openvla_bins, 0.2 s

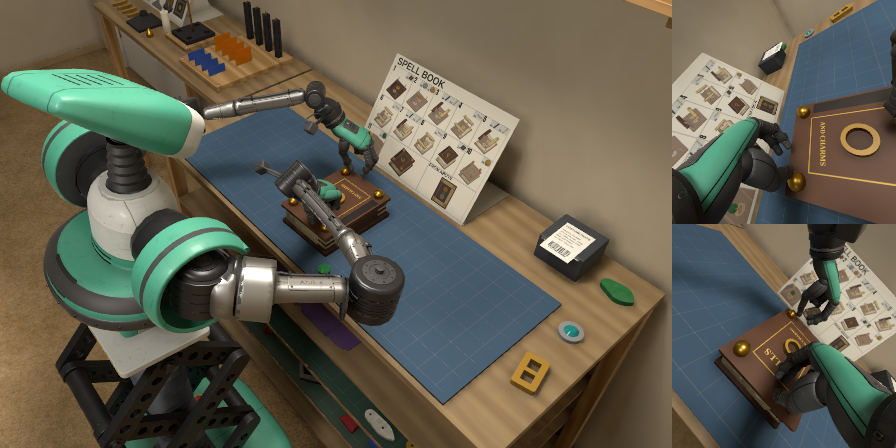R -46 -20 1450, -1 72 70, 54 -58 61, 12, tips 15 34 125, 24 61 126, 6 60 125, -10 40 66, -21 39 59. L 50 -145 1562, 2 72 69, -96 -18 21, 20, tips 13 -36 123, 26 -71 124, 5 -71 124, -10 -41 65, -21 -39 59. Base. Camera 1081, 0 -72 -70

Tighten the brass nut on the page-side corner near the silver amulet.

128 128 128 128 128 128 33 128 128 128 128 128 128 128 128 128 128 128 128 128 128 128 128 128 127 128 113 114 102 130 132 128 127 129 128 128 129 129 128 128 128 128 128 128 128 128 128
